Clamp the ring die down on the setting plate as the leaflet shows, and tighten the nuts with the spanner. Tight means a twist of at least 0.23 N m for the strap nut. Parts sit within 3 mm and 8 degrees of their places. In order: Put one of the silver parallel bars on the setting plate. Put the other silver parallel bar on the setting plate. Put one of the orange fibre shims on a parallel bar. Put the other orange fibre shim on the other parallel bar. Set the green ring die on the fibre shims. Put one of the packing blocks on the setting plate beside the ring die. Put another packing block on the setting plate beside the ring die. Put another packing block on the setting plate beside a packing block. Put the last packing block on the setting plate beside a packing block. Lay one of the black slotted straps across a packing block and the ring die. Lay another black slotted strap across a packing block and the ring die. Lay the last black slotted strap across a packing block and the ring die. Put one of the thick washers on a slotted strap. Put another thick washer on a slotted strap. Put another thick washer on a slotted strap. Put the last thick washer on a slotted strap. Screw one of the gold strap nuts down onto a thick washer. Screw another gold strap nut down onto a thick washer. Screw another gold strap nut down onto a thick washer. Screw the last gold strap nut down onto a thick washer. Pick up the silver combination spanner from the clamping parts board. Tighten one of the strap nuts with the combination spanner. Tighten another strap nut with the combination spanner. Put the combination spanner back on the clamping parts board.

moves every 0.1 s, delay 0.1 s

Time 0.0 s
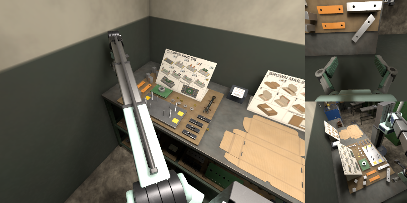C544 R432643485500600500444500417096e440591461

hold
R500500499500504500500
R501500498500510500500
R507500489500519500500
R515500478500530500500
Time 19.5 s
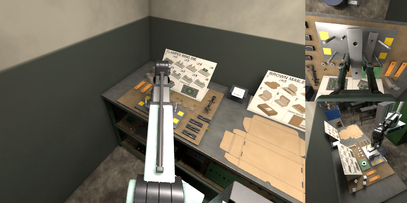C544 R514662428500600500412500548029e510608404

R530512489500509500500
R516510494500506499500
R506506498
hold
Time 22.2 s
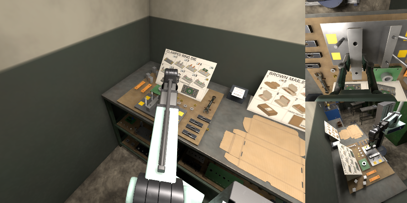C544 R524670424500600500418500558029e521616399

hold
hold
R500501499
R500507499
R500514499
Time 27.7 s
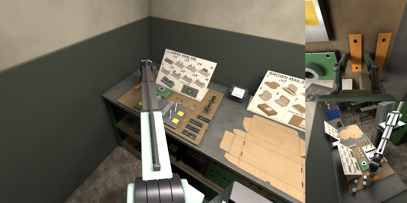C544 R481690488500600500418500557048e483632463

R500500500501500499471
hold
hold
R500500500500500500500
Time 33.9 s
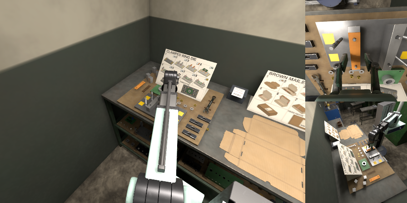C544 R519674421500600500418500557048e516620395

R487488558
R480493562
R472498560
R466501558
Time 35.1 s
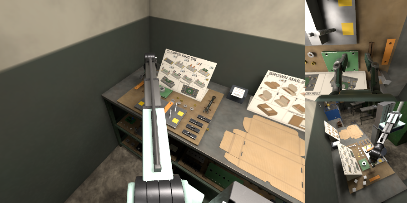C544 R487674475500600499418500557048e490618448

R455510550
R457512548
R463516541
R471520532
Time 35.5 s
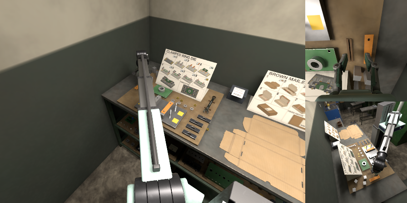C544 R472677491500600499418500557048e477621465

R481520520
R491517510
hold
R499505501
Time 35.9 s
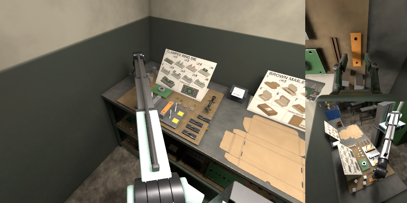C544 R472683503500600499418500558048e476625479

hold
hold
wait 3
R500507500
R501514500
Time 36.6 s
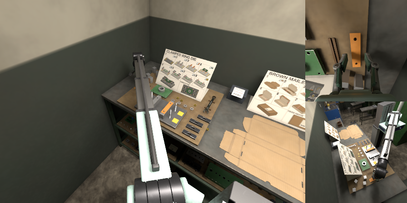C544 R466684498500600500418500557048e470627473

R500518500
R500516500
R500510500
hold
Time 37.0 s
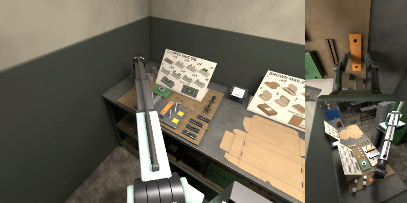C544 R466689498500600500418500557048e470632473

hold
R500500500500500500471
R500500500
hold
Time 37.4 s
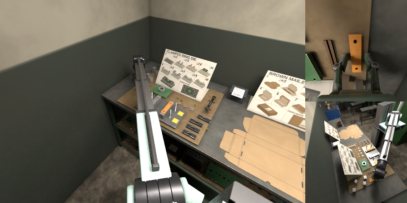C544 R466690498500600500418500557048e470633473

hold
hold
hold
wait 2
R500490499
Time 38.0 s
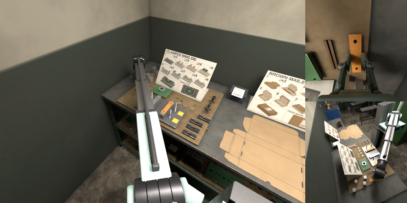C544 R466690498500600500418500557029e470633473

R502480494
R507470478
R513466460
R517467446
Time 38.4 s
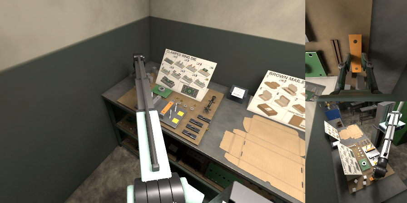C544 R473683500500600500418500558029e476627477

R519468440
R519470438
R520471437
R521472437
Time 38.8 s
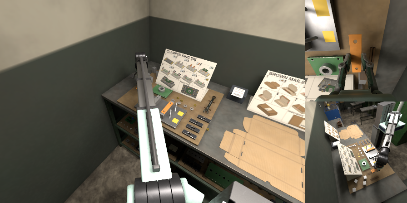C544 R474673475500600500418500557029e476619452

R523474437
R528478438
R533483439
R538492442
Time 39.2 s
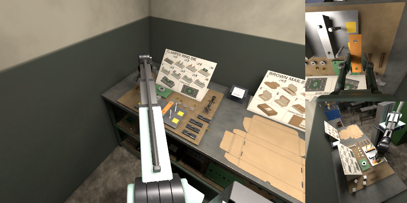C544 R482665454500600500418500557029e483611432

R540502447
R535516458500500499500
R525527471
R514528484
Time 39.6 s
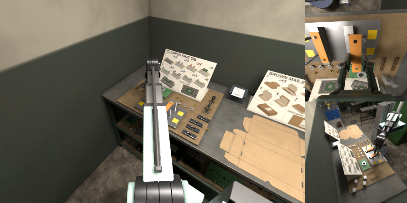C544 R494666437500600500418500557029e494611414

R506523493
R502514498
hold
hold
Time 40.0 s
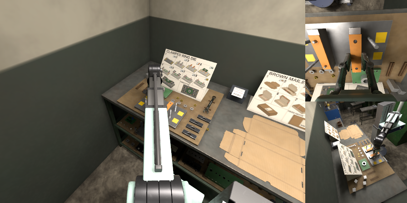C544 R497673434500600500417500556029e497618409

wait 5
R500501500499500501500
R500502500
R500504500
R500505500
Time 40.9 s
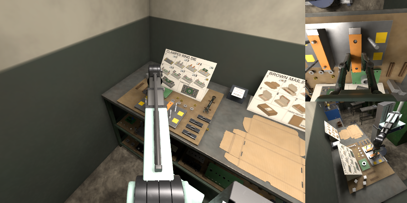C544 R497674434500600500417500556029e497618410

R500506500
R500507500
R500507500
R500505500
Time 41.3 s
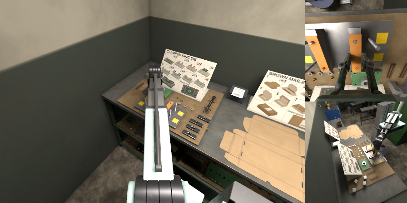C544 R497676434499600499417500556029e498620410

R500503500
hold
hold
hold
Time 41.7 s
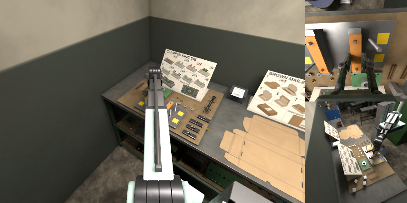C544 R497677435499600499417500556029e498621410

R500500500500500500513
hold
hold
hold
hold
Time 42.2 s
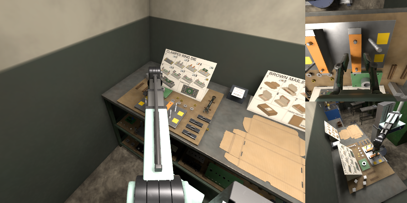C544 R497677434499600499417500556042e497621410

hold
R500491500500499500500
R502480502500498500534
R510466509500494500500
R519460519500490500500
R527468534500486500500
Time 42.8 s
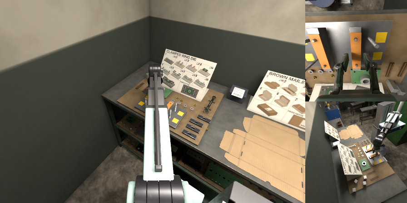C544 R498672435499600499416500554045e498617411

R531483547500485500500
R528500557500485500500
R523512561500487500500
R516520562501488500500
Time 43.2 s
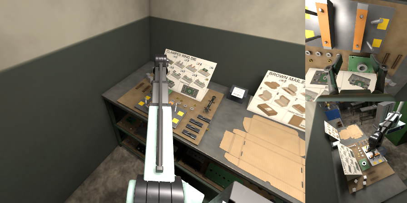C544 R507664449499600499408500540076e506610425

R512524561501490500500
R509525555501490500500
R506523545501491499500
R504519530501493499500
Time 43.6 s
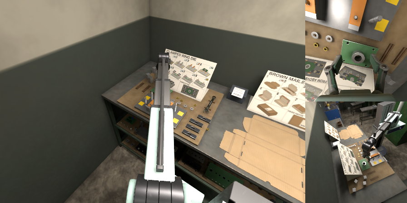C544 R511671469499600499404499528076e510616444

R502515516500495500500
R501510506500497500500
hold
hold
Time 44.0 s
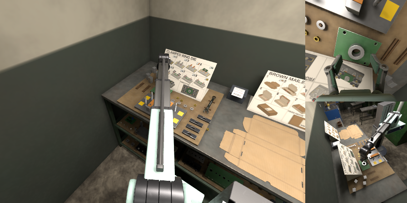C544 R512677477500600500402500521076e511621452

hold
hold
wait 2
R499506500
R499512501501500500500
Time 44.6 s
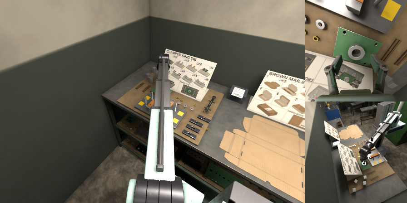C544 R512677477500600500402500521076e511621452

R499519501
R499522500
R500520500
R500515500
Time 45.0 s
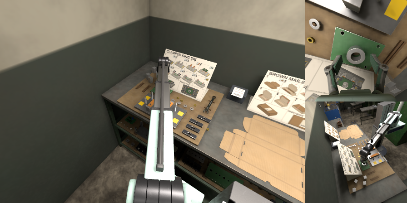C544 R512683477500600501402500521076e511626452

R500509500
hold
hold
R500500500500500500465
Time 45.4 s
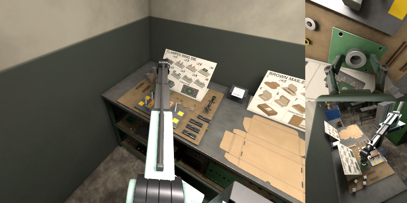C544 R512686477500600501402500521076e511629452

hold
hold
hold
hold
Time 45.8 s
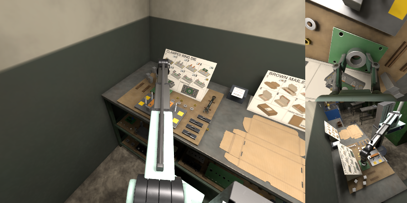C544 R512686477500600501402500521049e511629452

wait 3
R500491500
R500481497
R503465486
R507449472
R511438460
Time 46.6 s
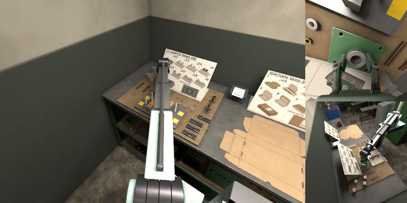C544 R518682480500600500402500522050e516625455

R511440454
R508447449
R504457444
R497470439
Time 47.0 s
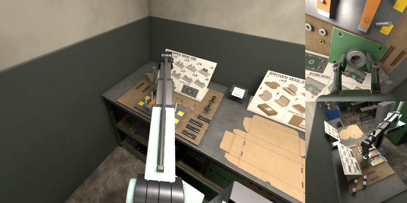C544 R521665467500600501402500522050e519610441

R490482436
R483496437
R479507440
R481516450
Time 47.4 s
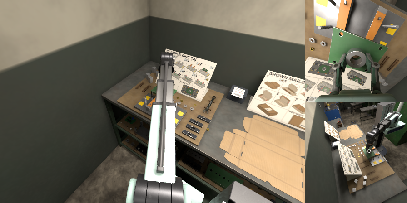C544 R518659446500600501402500522050e516605421

R486520462499500500500
R492518478
R496513490
R498505496
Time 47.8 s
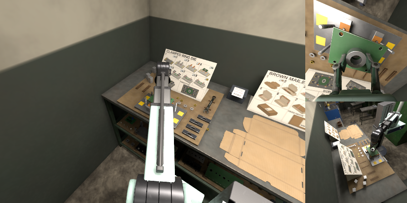C544 R513666433500600500402500522050e511612407

R499499499
R500496499
hold
hold
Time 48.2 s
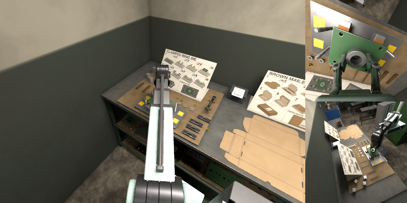C544 R513669432500600500402500522050e511614407

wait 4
R500494499
hold
hold
R500494499
hold
hold
hold
R500495498501500500500
R500496498
R500498498
R500499499
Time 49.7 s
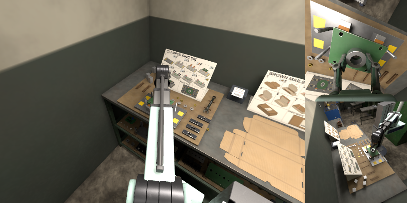C544 R513669431500600501402500522050e511614406

R500500499
R500500499
R500500499
R500499499
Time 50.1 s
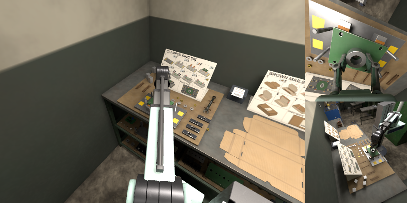C544 R513671431500600501402500522050e511616406

hold
hold
R500495499
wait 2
R500500499501500500518
hold
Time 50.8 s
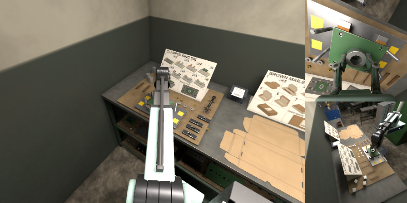C544 R513672431500600501402500522050e511617406

hold
R500500499500500500500
hold
hold
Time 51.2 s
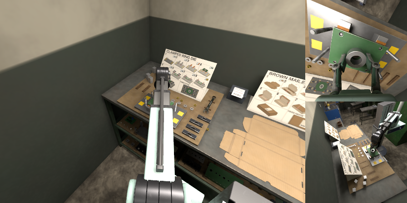C544 R508673426500600501402500521057e507618401

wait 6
R500500501
hold
hold
hold
R500490500
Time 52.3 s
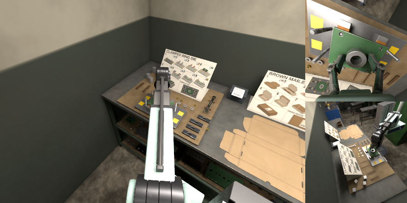C544 R508673427500600501402500521068e507618401

R500478501500499500500
R500460505500495500500
R499449512500490500482
R498450528500485499500
